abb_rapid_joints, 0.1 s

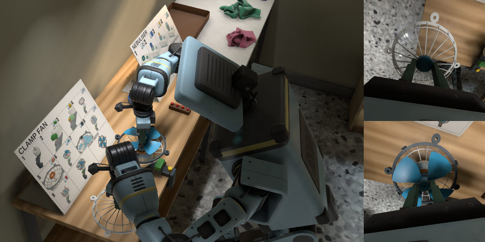R joints 131 15 -84 96 98 -97 64, 477 -11 163, 0 0 -100, 31 -95 0, 30. L joints 129 60 -76 112 -80 106 44, 465 308 196, 0 0 -100, -17 -99 0, 39. Torso joints 310. Base. Camera 229 1087 1303, 7 -73 -68, -98 -17 8
T_ROB_R: MoveAbsJ [131.0,14.8,-84.2,95.9,98.4,-97.0,64.2], vmax, fine, tool0;
T_ROB_R: g_MoveTo 29.5;
T_ROB_L: MoveAbsJ [129.5,60.4,-75.9,112.3,-79.7,106.4,43.8], vmax, fine, tool0;
T_ROB_L: g_MoveTo 39.1;
Set_torso [309.9];
Set_base [0.0,0.0,0.0];

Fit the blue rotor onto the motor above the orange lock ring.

T_ROB_R: MoveAbsJ [130.2,14.9,-84.7,96.3,97.5,-96.3,64.3], vmax, fine, tool0;
T_ROB_R: g_MoveTo 0.0;
T_ROB_L: g_MoveTo 0.1;
Set_base [0.0,-0.1,0.0];
